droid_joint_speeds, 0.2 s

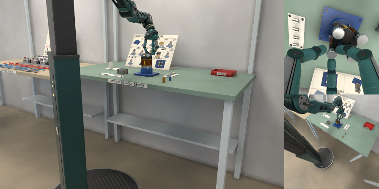R joints -41 51 38 -37 -104 -70, 516 291 1002, 0 0 -100, -28 96 0, 23, tips 0 -21 151, 16 9 152, -18 10 151. Torso joints 826. Base. Camera -300 -1185 1166, 43 86 -26, 89 -45 0

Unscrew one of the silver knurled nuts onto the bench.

[0.00, 0.07, -0.17, 0.03, 0.01, 0.15, 0.88, 0.000, 0.016, 0.003, -0.001, -0.001, 0.003, 0.011, -0.008, 0.003, 0.000, 0.000, 0.000, 0.00]
